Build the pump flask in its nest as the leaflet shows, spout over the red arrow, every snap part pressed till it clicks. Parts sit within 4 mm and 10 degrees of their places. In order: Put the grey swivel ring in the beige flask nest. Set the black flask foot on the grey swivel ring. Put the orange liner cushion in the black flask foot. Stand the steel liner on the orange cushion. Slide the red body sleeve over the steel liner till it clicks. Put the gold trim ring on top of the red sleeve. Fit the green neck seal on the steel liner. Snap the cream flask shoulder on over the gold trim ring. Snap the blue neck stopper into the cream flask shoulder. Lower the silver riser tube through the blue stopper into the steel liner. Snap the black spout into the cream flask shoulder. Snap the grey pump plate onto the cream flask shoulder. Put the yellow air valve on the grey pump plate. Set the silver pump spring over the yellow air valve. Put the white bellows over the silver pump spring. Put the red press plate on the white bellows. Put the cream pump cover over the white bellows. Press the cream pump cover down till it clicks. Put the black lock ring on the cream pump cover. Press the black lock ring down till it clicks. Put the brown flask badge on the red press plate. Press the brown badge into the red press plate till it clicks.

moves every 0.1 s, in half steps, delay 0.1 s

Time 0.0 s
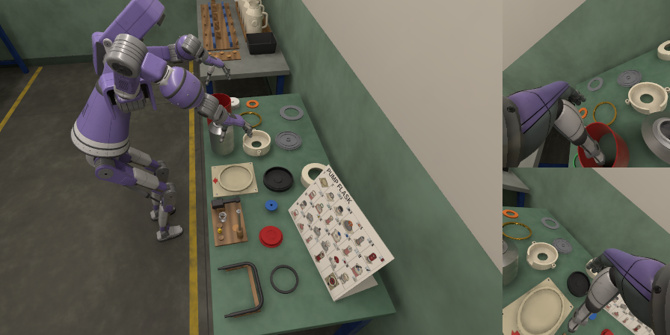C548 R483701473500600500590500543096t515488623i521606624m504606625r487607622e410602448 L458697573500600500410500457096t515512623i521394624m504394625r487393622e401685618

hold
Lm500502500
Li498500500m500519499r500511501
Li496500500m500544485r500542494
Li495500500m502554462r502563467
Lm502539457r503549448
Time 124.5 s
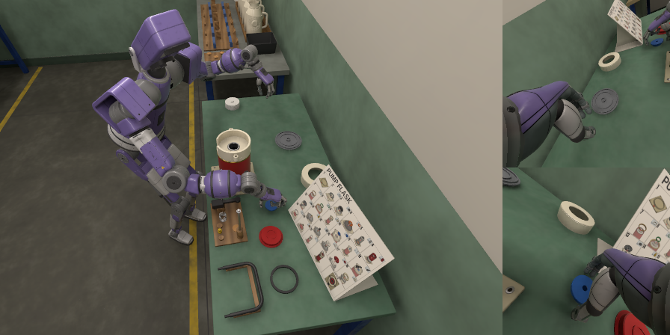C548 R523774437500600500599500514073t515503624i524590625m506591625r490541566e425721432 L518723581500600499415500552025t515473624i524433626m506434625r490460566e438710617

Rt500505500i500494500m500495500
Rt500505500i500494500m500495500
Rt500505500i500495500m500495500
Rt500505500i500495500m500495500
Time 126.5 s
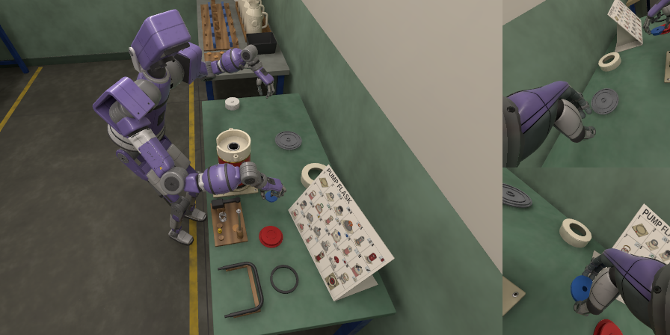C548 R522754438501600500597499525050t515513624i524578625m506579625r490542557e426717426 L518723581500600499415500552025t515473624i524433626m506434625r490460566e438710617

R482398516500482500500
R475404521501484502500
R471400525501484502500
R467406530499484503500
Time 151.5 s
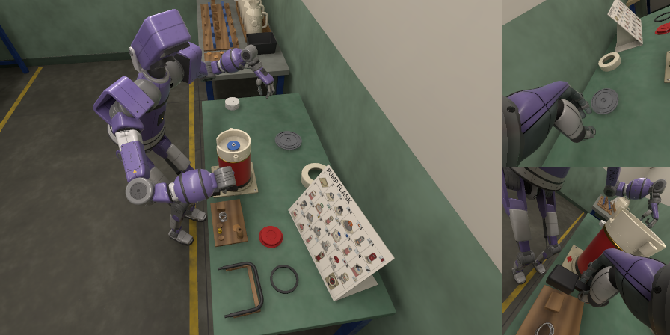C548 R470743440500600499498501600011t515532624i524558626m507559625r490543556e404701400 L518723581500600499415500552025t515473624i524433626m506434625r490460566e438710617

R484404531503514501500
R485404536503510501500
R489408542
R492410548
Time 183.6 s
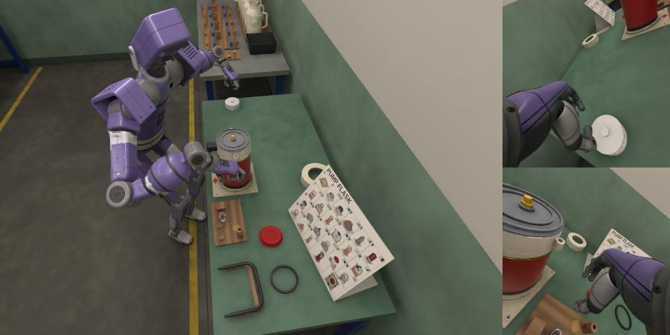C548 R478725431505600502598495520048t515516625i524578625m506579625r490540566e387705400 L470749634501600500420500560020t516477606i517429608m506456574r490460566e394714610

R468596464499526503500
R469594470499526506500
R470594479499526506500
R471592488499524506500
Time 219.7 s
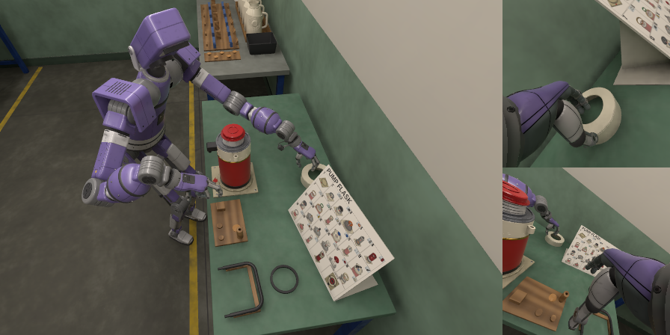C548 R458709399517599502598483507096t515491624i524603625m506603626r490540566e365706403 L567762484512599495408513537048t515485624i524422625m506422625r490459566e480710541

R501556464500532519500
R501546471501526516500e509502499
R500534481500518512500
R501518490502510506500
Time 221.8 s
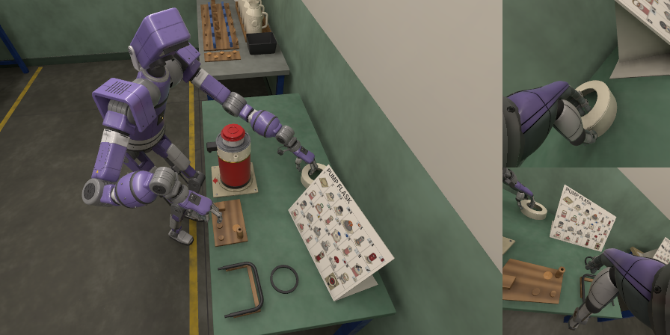C548 R457723390500600501598500481096t515491624i524603625m506603626r490540566e366706403 L567769484511599496408512537038t515480624i524427625m506428625r490459566e480709538

Lt500497500i500505500m500505500
Lt500496500i500505500m500505500
Lt500496500i500505500m500505500
Lt500499500i500501500m500501500
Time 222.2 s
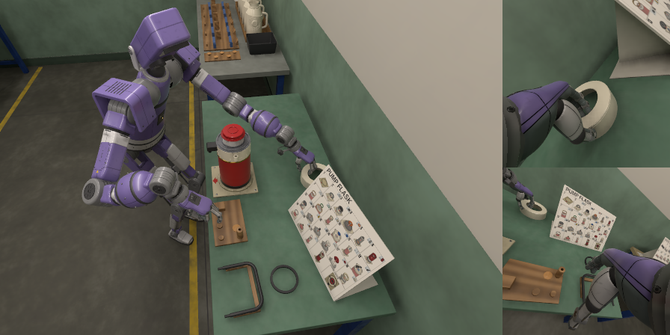C548 R457723390500600501598500481096t515491624i524603625m506603626r490540566e366706403 L567769484511599496408512537029t515477624i524433626m506433626r490459566e480709538

Lt500493499i499503499m500503498r500500498
Lt501487497i499505498m500505497r500500497
Lt501485496i499506498m500506497r500500497
Lt501485496i499507498m500508497r500500497
Lt501486497m499508498r500500497
Lr500500497
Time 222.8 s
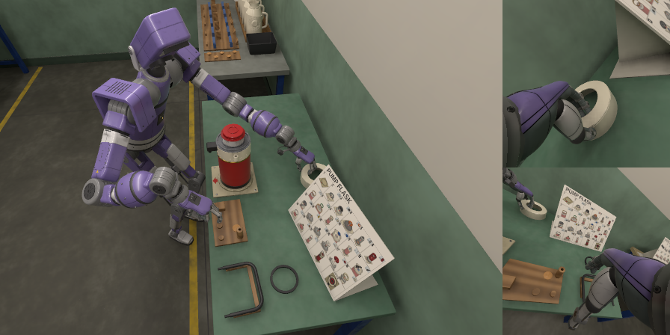C548 R457723390500600501598500481096t515491624i524603625m506603626r490540566e366706403 L567769484511599496408512537026t515475624i524434625m507434625r490459563e480709538

Lr500500497
hold
Lr500499497
L500496500
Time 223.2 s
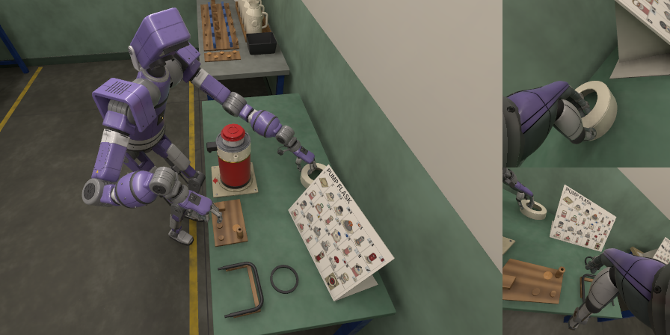C548 R457723390500600501598500481096t515491624i524603625m506603626r490540566e366706403 L567769484511599496408512537026t515476624i523435625m506435625r490459559e480709538

L497478499
L492454503500504500500r500499499
L477430505500510500500
L463414509500514500500
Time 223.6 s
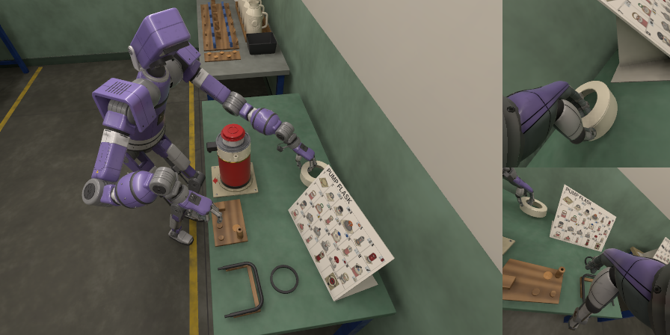C548 R457723390500600501598500481096t515491624i524603625m506603626r490540566e366706403 L566762484511599496409512539026t515476624i523435625m506435626r490458556e480710541

L454404513500518500500
L449404513500518500500
L448404514500518500500
L447404517501518502500
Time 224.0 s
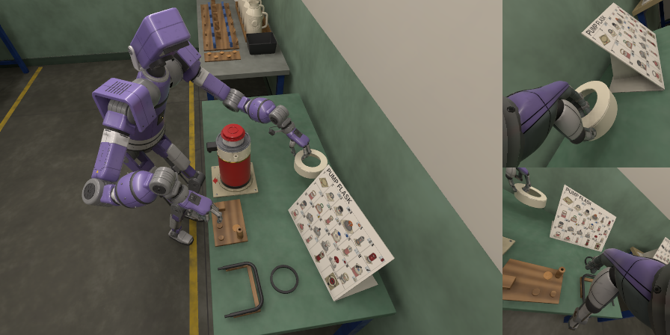C548 R457723390500600501598500481096t515491624i524603625m506603626r490540566e366706403 L554739487511599494415513552026t515476624i523435625m506435626r490458556e479714556

L448404519501518502500e514482541
L448404519499518503500
L449406520499518503500
L447406522501518502500
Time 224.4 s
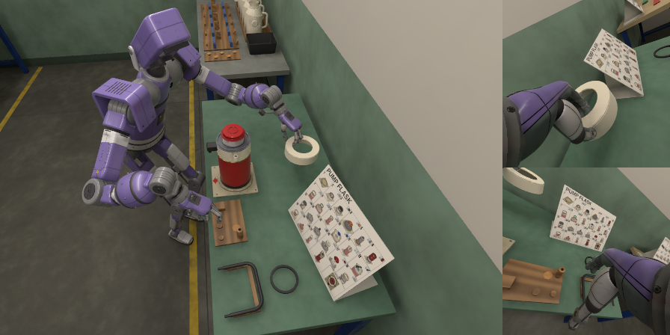C548 R457723390500600501598500481096t515491624i524603625m506603626r490540566e366706403 L542719491510599492423513562026t515476624i523435625m506435626r490458556e481710563

L446406523501518502500
L447406524501518502500
L448406526501518502500
L448408526499518503500
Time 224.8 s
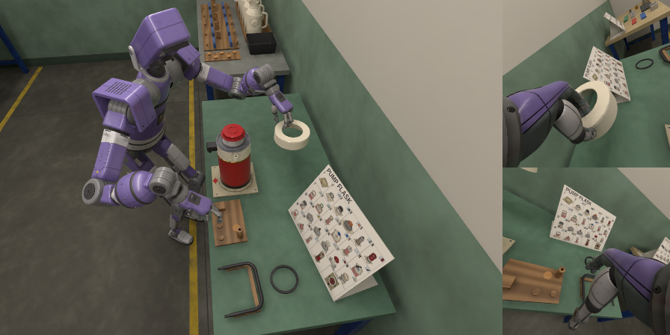C548 R457723390500600501598500481096t515491624i524603625m506603626r490540566e366706403 L532701495509599492431512571026t515476624i523435625m506435626r490458556e484705566

L447406529498518501500e524454511
L449412528500518500500e524440527
L458424524501514502500e523430540
L469444518501510502500e516438540
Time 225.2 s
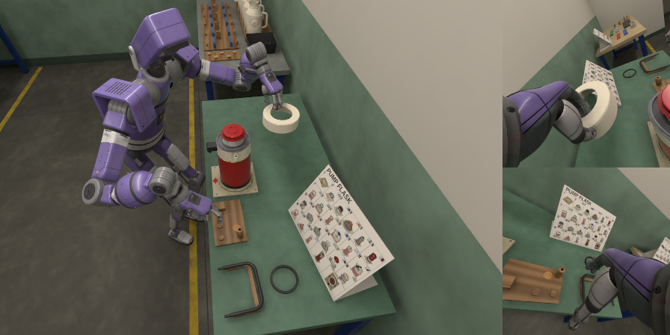C548 R457723390500600501598500481096t515491624i524603625m506603626r490540566e366706403 L521682501508599491441513579026t515476624i523435625m506435626r490458556e489695570

L482470509e508466523
L495488503498502501500e501488509
hold
hold
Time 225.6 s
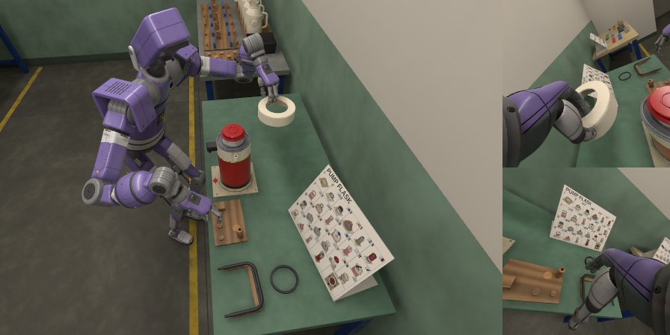C548 R457723390500600501598500481096t515491624i524603625m506603626r490540566e366706403 L517676503507599490443512581026t515476624i523435625m506435626r490458556e491687576

hold
B500498502
B499495505
Lt500486497r500499499 B498491508
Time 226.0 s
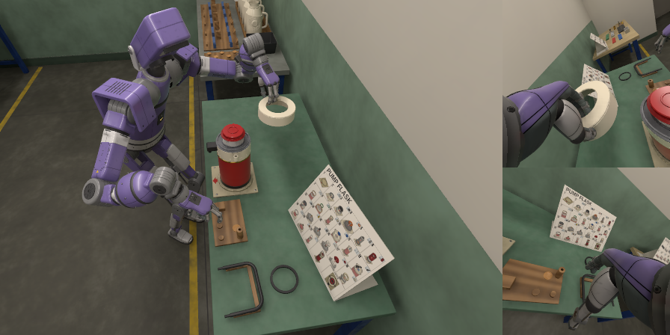C548 R458723390500600501598500481096t515491624i524603625m506603626r490540566e367705402 L517677503507599490442512581026t515476624i523435625m506435626r490458556e490687576

B497487511
B497483514
B496480517
B496477520
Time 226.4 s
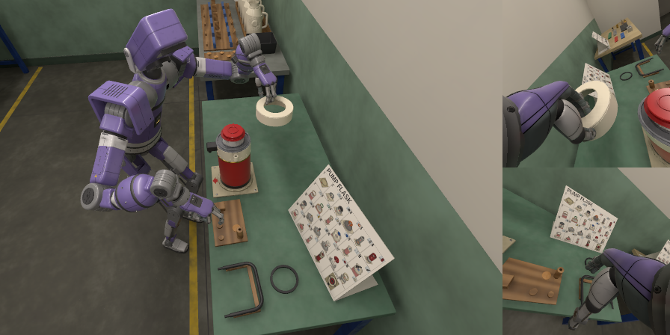C548 R459723387500600501599500485096t515491624i524603625m506603626r490540566e367705397 L514676502508599490440512579026t515476624i523435625m506435626r490457555e486687575

B495474522
B495471525
B495469527
B494466530
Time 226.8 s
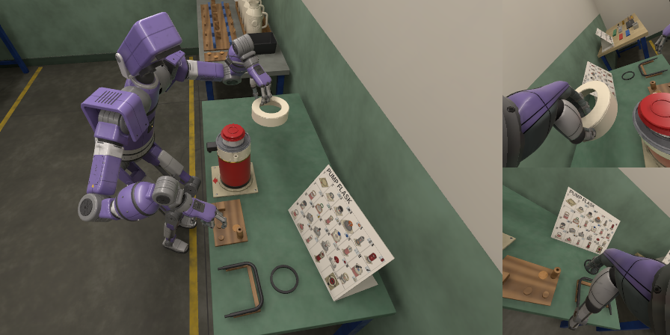C548 R462723383500600501600500492096t515491624i524603625m506603626r490540566e369705387 L509676501508599491434512574026t514476624i523435625m506435626r490457555e476687571

B494465530
B494464531
B493462533
B493462533
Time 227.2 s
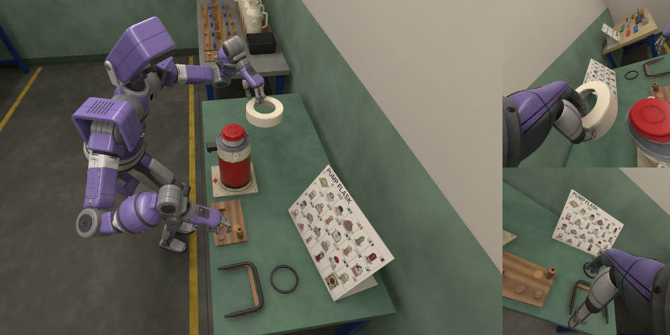C548 R467723376500600501600500502096t515491624i524603625m506603626r490540566e375705368 L501677499509599492427512567026t514476624i523435625m506435626r490457555e459687564

B493461534
B494462533
B494462533
B494463532
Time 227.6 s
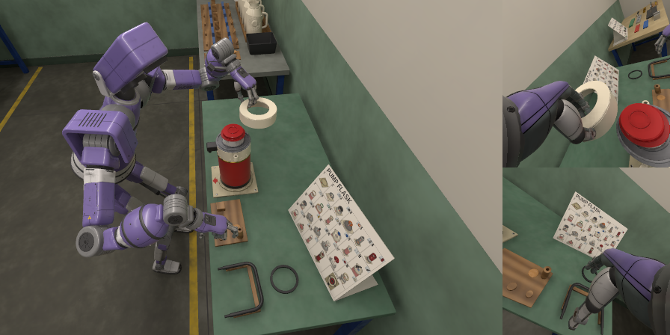C548 R472723370500600501599500513096t515491624i524603625m506603626r490540566e382705353 L494676496510599493420512559026t514476624i523435625m506435626r490457555e445687557

B493464531
B494466529
B494468528
B495470527
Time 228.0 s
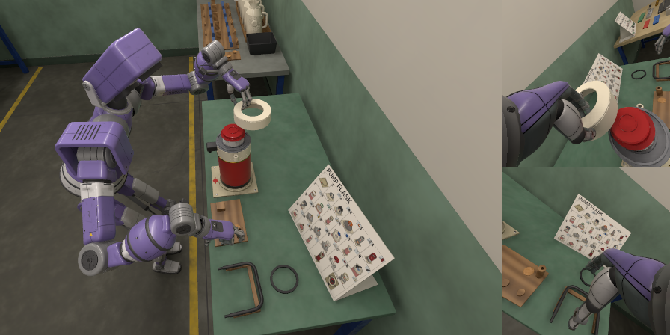C548 R477723365500600501598500521096t515491624i524603625m506603626r490540566e387705343 L488676493511599494416512552026t514476624i523435625m506435626r490457555e436687550

B495472524
B495474522
B496478519
B497482516
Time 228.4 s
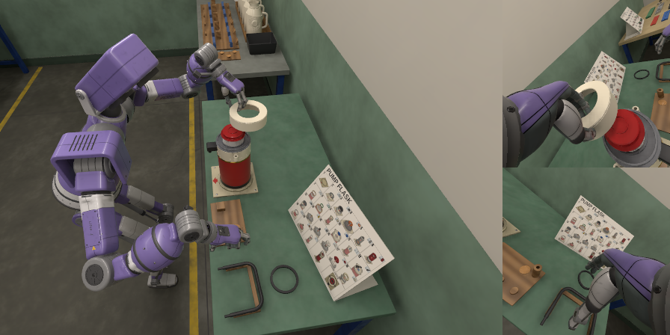C548 R481723362500600501596500528096t515491624i524603625m506603626r490540566e394705333 L483676489511599495412512546026t514476624i523435625m506435626r490457555e427687543

Li500506499m500508497 B497486513
B497489510
B498492507
B499496503
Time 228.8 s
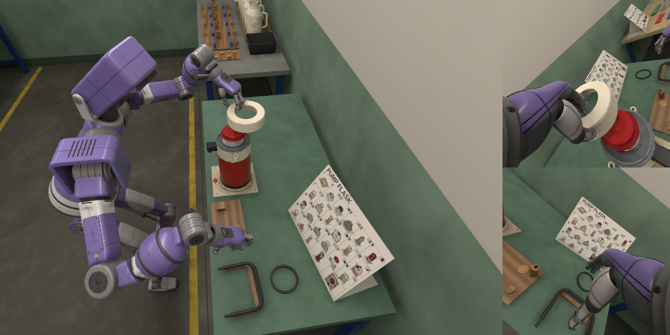C548 R484723360500600501595500531096t515491624i524603625m506603626r490540566e398705327 L481676488511599495411512543026t514476624i524435626m506435626r490457555e422687539

hold
hold
hold
hold
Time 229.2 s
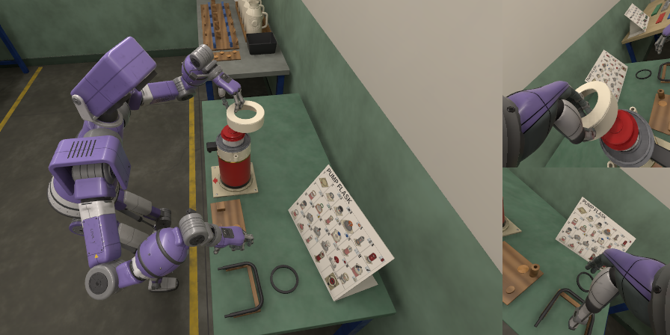C548 R484723360500600501595500531096t515491624i524603625m506603626r490540566e398705327 L481677488511599495410512543026t514476624i524435626m506435626r490457555e422687539

L497500499
L481504500500506500500
L463512502500514500500t502485497
L449522502500522500500
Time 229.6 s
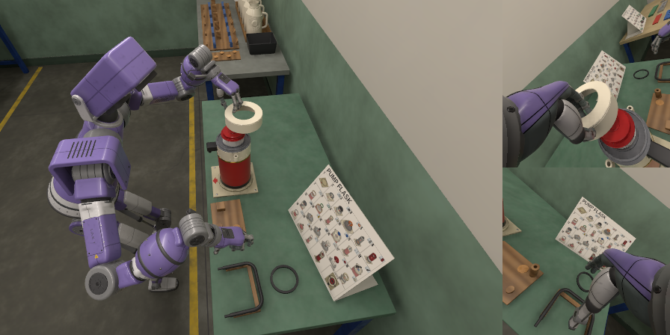C548 R484723360500600501595500531096t515491624i524603625m506603626r490540566e398705327 L478677488511599495412512546026t515476624i524435626m506435626r490457555e421687539

L441534500500526500500
L458544501500520500500
L482550502499512503500
L497548499
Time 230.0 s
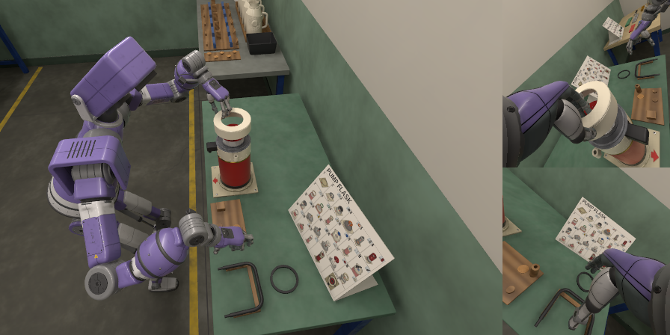C548 R484723360500600501595500531096t515491624i524603625m506603626r490540566e398706327 L468685488510599493420512559026t515476624i524435626m506435626r490457555e412693544

L499540498500502500500
L500522500
hold
hold
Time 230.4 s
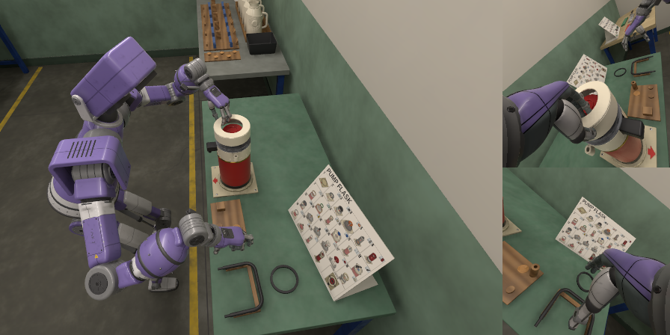C548 R484723360500600501595500531096t515491624i524603625m506603626r490540566e398706327 L468692488510599493421512560026t515476624i524435626m506435626r490457555e407698544

L500500500
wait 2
L500502500
L502506499
L502510499
L502510499497500499500
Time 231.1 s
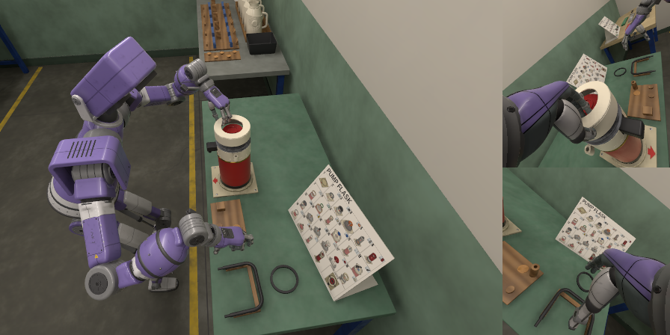C548 R484723360500600501595500531096t515491624i524603625m506603626r490540566e398705327 L468693488510599493421512560026t515476624i524435626m506435626r490457555e407698544

L501510502
L501510502
L500508500
hold
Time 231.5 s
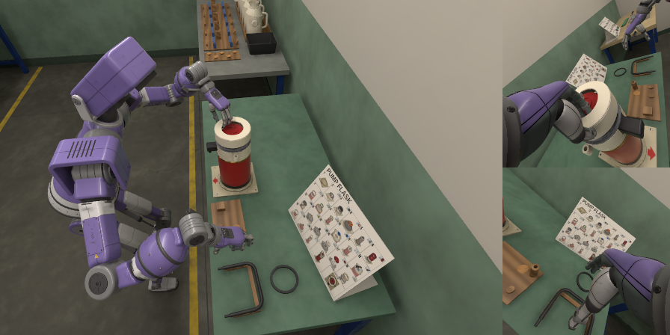C548 R484723360500600501595500531096t515491624i524603625m506603626r490540566e398705327 L469695488510599492421513560026t515476624i524435626m506435626r490457555e405700544

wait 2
Lt501493498i500503499m500504498
Lt501500500i500501500m500501500
Lt500501500i500499500m500499500
Lt500501500i500498500m500498500
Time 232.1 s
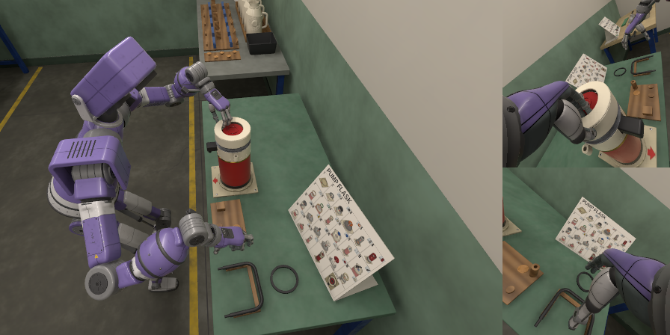C548 R484723360500600501595500531096t515491624i524603625m506603626r490540566e398705327 L469696488510599492421513560028t516477624i524434626m507434626r490457555e405700544

Lt500501500i500497500m500498500
Lt500502500i500497500m500497500
Lt499500500i500496500m500496500r500502504
Lr500503506
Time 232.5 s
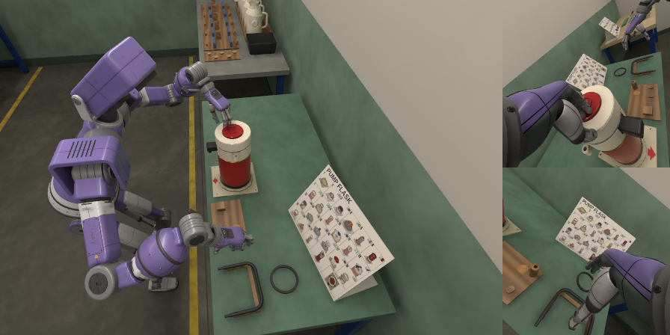C548 R484723360500600501595500531096t515491624i524603625m506603626r490540566e398705327 L469696488510599492421513560033t516479624i524431626m507431626r490457555e405700544

Li500499500r500502508
Lt500499500
Lr500500504
hold
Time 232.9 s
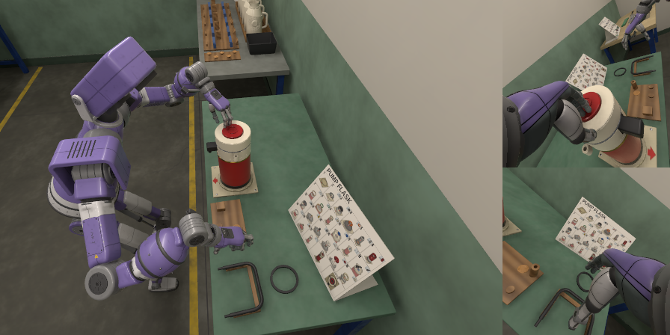C548 R484723360500600501595500531096t515491624i524603625m506603626r490540566e398705327 L469696488510599492421513560034t515478624i524429626m507429626r490459563e405700544

hold
L488498510r500500501
L477498519
L475506521
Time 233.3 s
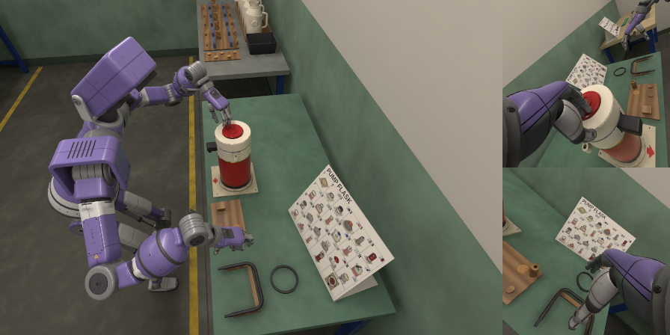C548 R484723360500600501595500531096t515491624i524603625m506603626r490540566e398705327 L467695489510599492421513560034t515478624i524429626m507429626r490460566e404700545

L480512517
L489514509
L495514503
L498514501
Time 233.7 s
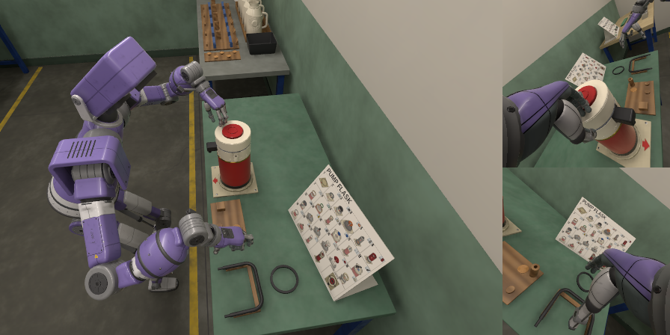C548 R484723360500600501595500531096t515491624i524603625m506603626r490540566e398706327 L463698492510599492421513560034t515478624i524429626m507429626r490460566e398701548

L500512500
L500512500i499500500
Lm499500500
hold
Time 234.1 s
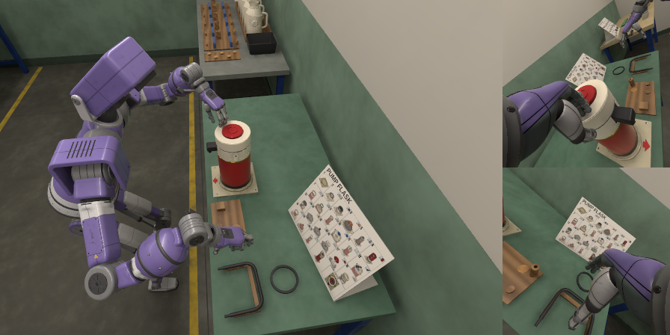C548 R484723360500600501595500531096t515491624i524603625m506603626r490540566e398705327 L463698492511599491421514560033t515478624i524429626m506429625r490460566e396701548

hold
Rm500499500
Rt500499500i497501500m499483498
Rt500498499i494502499m498456484
Rt500498499i493502499m500447461 Lm501500501
Ri495501499m501464455
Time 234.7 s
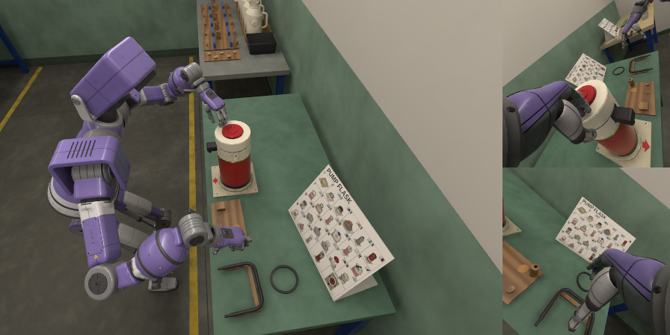C548 R484723360500600501595500531082t515489623i519603625m504569616r490540566e398706327 L463698492511599491421514560033t515478624i523429625m506429625r490460566e396702548

Rt500499500m502486468
hold
Rm500499495
Li500500499
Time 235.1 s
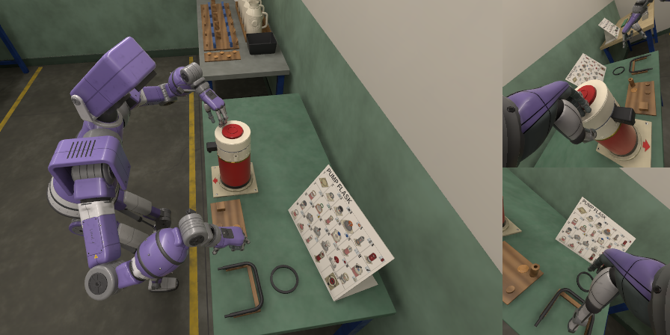C548 R484723360500600501595500531071t515488623i516602625m506544575r490540566e398705327 L463698492511599491421514560033t515478624i524429625m506429625r490460566e396702548

R509510499500504500500t500505502i499494501m500500499 L500500500
R521526499500510500500t500511502i499489501 L498482501
R537546498500518500500t500512501i499490500 L499474517501496502500m500501500
R550564497500528500500t500511500i500495498 L496480545501486502500i500500501
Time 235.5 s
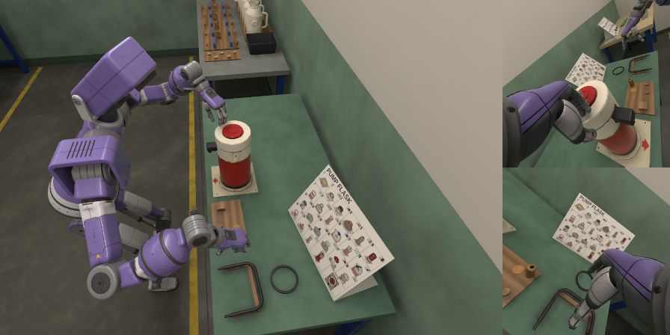C548 R487727360500600501597500526059t515494625i515592627m506544574r490540566e399706328 L463696493510599492421513559033t515478624i524429625m507429626r490459566e397701548

R557574497500532500500i500494490 L493502571501478502500e451496524
R562580496499534498500t500504497i501489483 L492526588500474500500e427506523
R562580496499534498500t500507492i501490484 L492542592501472502500e420508520
R562580496499532498500t501512483i502491491 L491548591502470503500e425506512
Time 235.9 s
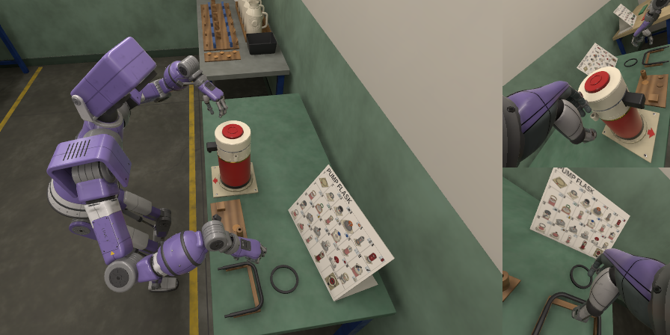C548 R499743359500600501600500503042t515505623i515580613m506544574r490540566e405713335 L461698509511599494412513545033t515478624i524429626m507429626r490459566e388699553

R562582496497532499500i502490498 L492552588503470505500e434510504
R560582497497534499500t501510490i501489500 L493556585504470507500e447512498
R557584497499534498500t501510497i500495500 L494560584504468510500
R553582497499532498500t501510499i500497500 L495562581504468510500
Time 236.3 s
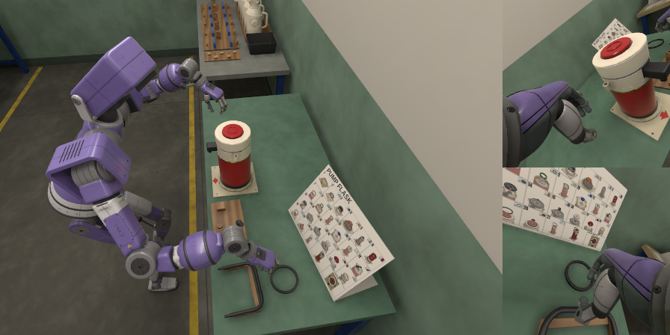C548 R513761359499600501598501478022t516519607i517567608m506544574r490540566e415720348 L459710528507600498403508524033t515478624i524429626m507429626r490459566e373702554

R539574499497526499500t500499499i501498499 L496558571504470510500
R521558499499516498500t500498499i501495498m500500498r500500498 L495548553503478508500
R506540498t500499500i500499500m500500501r500500501 L497532533502486506500
R499518498499502498500t500503501m500500501r500500501 L499512513
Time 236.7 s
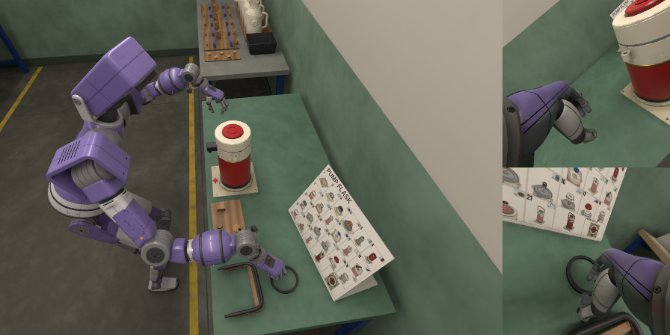C548 R520776358499600501593501463016t517522606i518564607m506544573r490540565e422723359 L458722543500600499400500504033t515478624i524429626m507429626r490459566e366705552

Rt500504500
Rt501504500 L500500500
Rt500502499i500497499m500500499r500500499
Rt500502500i500501500m500499500r500499500
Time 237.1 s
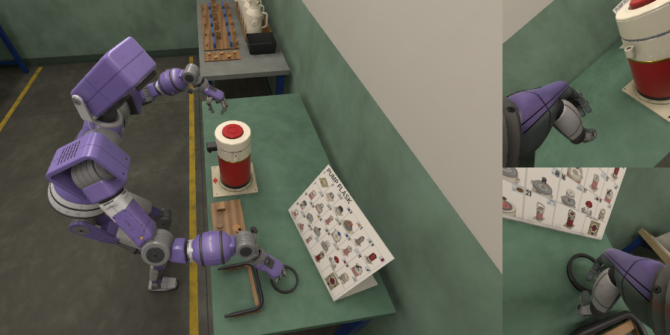C548 R520776358500600500593500463013t517527606i518565608m506544574r490540566e422723360 L457722543500600500400500503033t515478624i524429626m507429626r490459566e366704552

Ri500501500m500500501r500499500
Rm500500501
hold
R500504500r500501500
R500506500
R500508500
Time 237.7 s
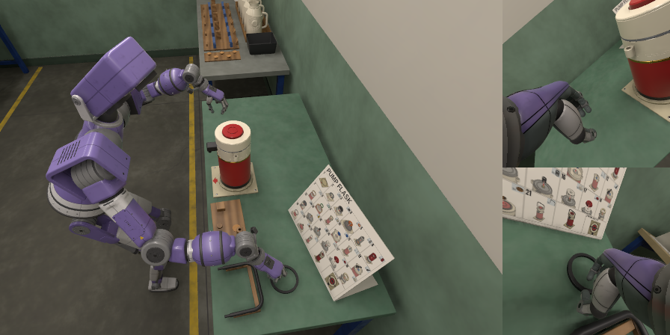C548 R520777358500600500593500463011t517528606i518566608m506543575r490540566e422723360 L457722543500600500400500504033t515478624i524429626m507429626r490459566e366704552

R500510500
R501510502
R501510502
R500510500
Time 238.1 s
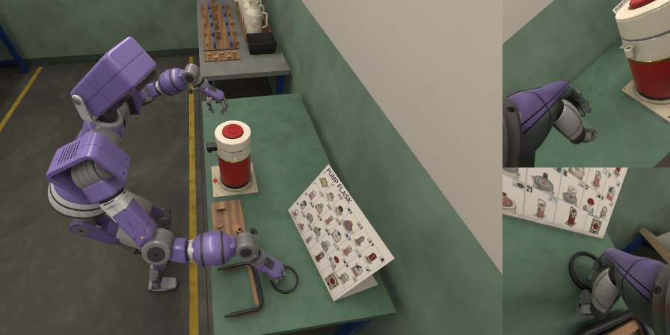C548 R520779358500600500593500463011t517528606i518566608m506543575r490540566e422723360 L457722543500600500400500504033t515478624i524429626m507429626r490459566e366704552

R499510498
R499510498
R500510500
R500508500
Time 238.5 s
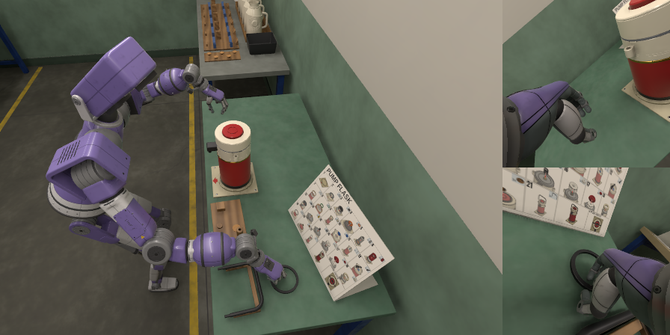C548 R520781358500600500593500463011t517528606i518566608m506543575r490540566e422724361 L457722543500600500400500504033t515478624i524429626m507429626r490459566e366704552

R500508500
R500508500
R500500500
Rt501500500
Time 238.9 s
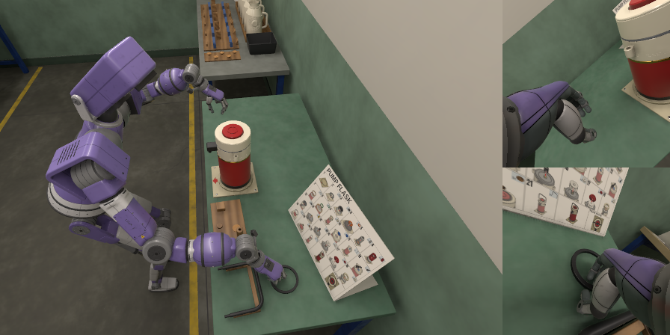C548 R520782358500600500593500463011t517528606i518565607m506543575r490540566e423724361 L457722543500600500400500504033t515478624i524429626m507429626r490459566e366704552

Ri500500501
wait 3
Rt500503500i500497500
Rt500505500i500495500
hold
